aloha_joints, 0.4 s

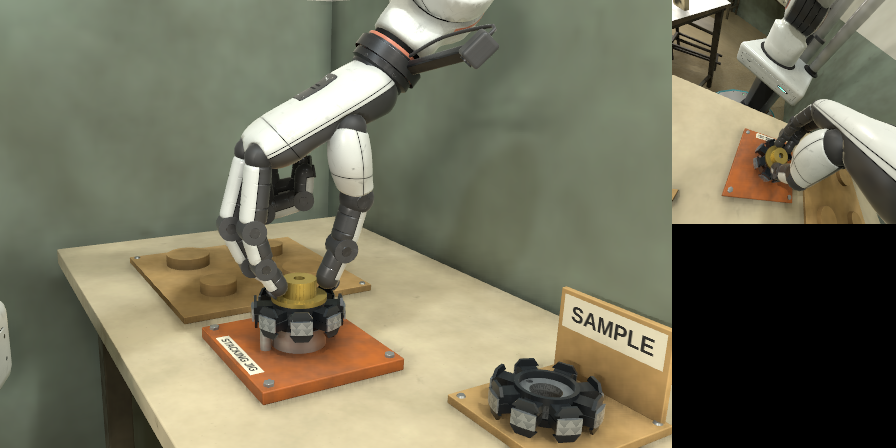R joints -24 28 98 -24 110 160, 438 193 84, 0 0 -100, -100 -9 0, 29, tips 21 41 177, 33 91 178, 9 91 178, -14 57 85, -31 57 77. Torso joints 467. Camera 374 -414 290, 15 95 -26, 99 -15 2
[-0.416, 0.485, 1.706, -0.421, 1.913, 2.786, 0.21, 0.021, 0.041, 0.177, 0.033, 0.091, 0.178, 0.009, 0.091, 0.178, -0.014, 0.057, 0.085, -0.031, 0.057, 0.077, 0.467]

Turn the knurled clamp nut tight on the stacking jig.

[-0.618, 0.440, 1.770, -0.789, 1.884, 2.279, 0.26, 0.021, 0.038, 0.177, 0.033, 0.095, 0.178, 0.009, 0.095, 0.178, -0.015, 0.058, 0.092, -0.029, 0.055, 0.083, 0.467]
